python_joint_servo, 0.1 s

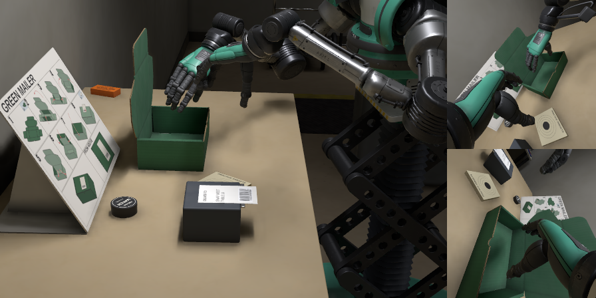R joints 43 20 -39 109 34 -73 -21, 540 0 909, 39 -7 -92, 43 90 12, 96, tips 15 -12 123, 21 106 124, 4 106 126, -12 107 122, -28 103 103. L joints 33 67 -14 124 84 -63 -5, 472 202 1000, 15 -15 -98, -69 69 -21, 85, tips 15 3 124, 21 -97 126, 4 -97 125, -13 -97 122, -28 -98 106. Torso joints 231. Base. Camera 646 1572 1446, -11 -92 -39, -99 12 2
right.servo_j([0.758, 0.348, -0.676, 1.904, 0.599, -1.275, -0.363])
right.gripper.move(0.096)
right.move_thumb(0.015, -0.012, 0.123)
right.move_index(0.021, 0.106, 0.124)
right.move_middle(0.004, 0.106, 0.126)
right.move_ring(-0.012, 0.107, 0.122)
right.move_little(-0.028, 0.103, 0.103)
left.servo_j([0.577, 1.172, -0.240, 2.171, 1.459, -1.097, -0.094])
left.gripper.move(0.085)
left.move_thumb(0.015, 0.003, 0.124)
left.move_index(0.021, -0.097, 0.126)
left.move_middle(0.004, -0.097, 0.125)
left.move_ring(-0.013, -0.097, 0.122)
left.move_little(-0.028, -0.098, 0.106)
torso.move(0.231)
base.move(0.000, 0.000, 0.000)

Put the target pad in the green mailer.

right.servo_j([0.755, 0.353, -0.673, 1.911, 0.601, -1.275, -0.362])
right.gripper.move(0.095)
right.move_middle(0.004, 0.105, 0.126)
right.move_little(-0.028, 0.105, 0.102)
left.servo_j([0.580, 1.172, -0.242, 2.177, 1.455, -1.099, -0.086])
left.move_ring(-0.013, -0.098, 0.122)
left.move_little(-0.028, -0.099, 0.105)
base.move(0.018, 0.045, 0.060)
